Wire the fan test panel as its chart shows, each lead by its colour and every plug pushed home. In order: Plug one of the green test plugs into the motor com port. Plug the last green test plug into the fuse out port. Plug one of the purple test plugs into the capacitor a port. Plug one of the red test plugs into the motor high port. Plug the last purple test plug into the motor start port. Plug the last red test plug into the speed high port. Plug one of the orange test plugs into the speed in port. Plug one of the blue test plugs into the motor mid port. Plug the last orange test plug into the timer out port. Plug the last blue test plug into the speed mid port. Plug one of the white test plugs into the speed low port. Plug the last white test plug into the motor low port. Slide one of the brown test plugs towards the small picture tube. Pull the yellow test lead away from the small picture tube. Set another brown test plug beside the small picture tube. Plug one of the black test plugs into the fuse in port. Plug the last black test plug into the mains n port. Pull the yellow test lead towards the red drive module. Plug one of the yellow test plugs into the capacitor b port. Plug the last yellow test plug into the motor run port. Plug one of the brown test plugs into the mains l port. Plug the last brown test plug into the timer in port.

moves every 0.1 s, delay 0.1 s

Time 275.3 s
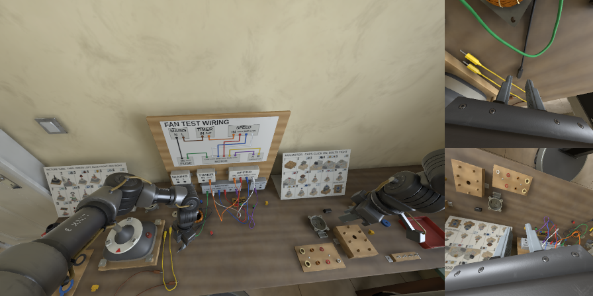C542 R607632310488598516416499446028e658557258 L450708308477594474575500434028e423603314

L498518497
L499510500
L500505499
L500502500
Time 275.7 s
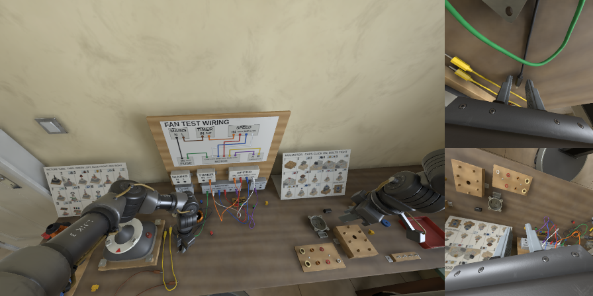C542 R607632310488598516416499446028e658557258 L449716307477594474576500434028e425607312

hold
hold
L499499500500500500472
hold
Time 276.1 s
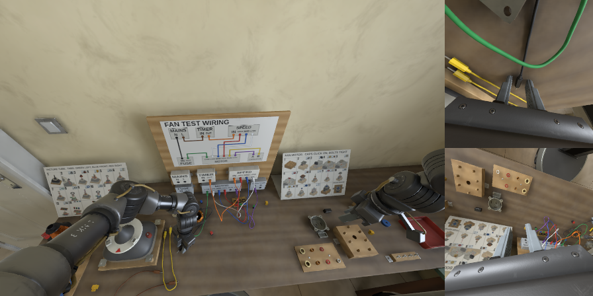C542 R607632310488598516416499446028e658557258 L449716307477594474575500434028e425608311

hold
L500500500
hold
hold
